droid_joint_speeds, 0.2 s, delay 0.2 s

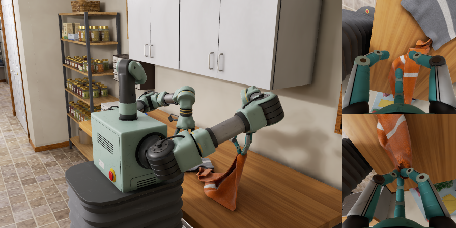R joints 114 20 -108 84 -92 103 -98, 512 -84 234, -12 2 -99, 56 -83 -9, 3, tips 0 -6 148, 10 6 148, -7 9 147. L joints 90 40 -72 124 -129 133 88, 396 164 202, 0 0 -100, 63 77 0, 49, tips 0 33 147, 28 -16 146, -28 -16 147. Torso joints 481. Base. Camera -441 -989 765, 53 80 -28, 84 -55 1

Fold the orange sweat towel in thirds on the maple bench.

[-0.21, -0.17, -0.06, -0.62, 0.01, -0.01, 0.06, 0.82, 0.000, 0.000, 0.000, 0.000, 0.000, 0.000, 0.000, 0.000, 0.000, -0.08, -0.21, 0.06, 0.04, -0.10, 0.10, 0.52, 0.65, 0.000, 0.000, 0.000, 0.000, 0.000, 0.000, 0.000, 0.000, 0.000, 0.000, 0.000, 0.000, 0.00]
